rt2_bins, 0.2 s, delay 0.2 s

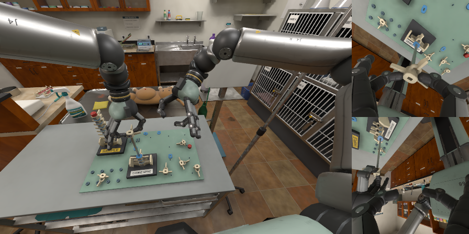R 414 -43 366, -47 60 -64, -79 -61 1, 42, tips 0 -31 129, 23 102 129, 0 29 130, -23 102 129. L 459 107 277, -23 3 -97, 44 -89 -13, 25, tips 0 23 129, 23 -78 145, 0 -20 130, -23 -79 145. Base. Camera 137 -17 635, 73 -13 -67, -18 -98 0

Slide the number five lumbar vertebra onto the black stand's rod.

0 129 128 128 128 128 128 169 128 128 128 128 128 128 128 128 128 128 128 128 128 127 102 112 161 132 234 128 129 128 128 126 127 128 127 128 128 128 128 128 128 128
